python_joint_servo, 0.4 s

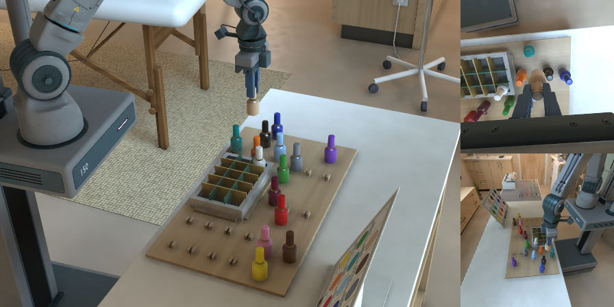R joints -46 35 -8 104 7 41 40, 452 324 193, 1 0 -100, 10 100 0, 17. Torso joints 533. Base. Camera 897 -1149 1043, -27 78 -56, 95 31 -3
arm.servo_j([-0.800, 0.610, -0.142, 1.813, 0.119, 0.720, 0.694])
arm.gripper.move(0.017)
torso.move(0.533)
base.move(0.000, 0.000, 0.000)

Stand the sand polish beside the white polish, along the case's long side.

arm.servo_j([-0.586, 0.548, -0.142, 1.921, 0.118, 0.687, 0.472])
arm.gripper.move(0.000)
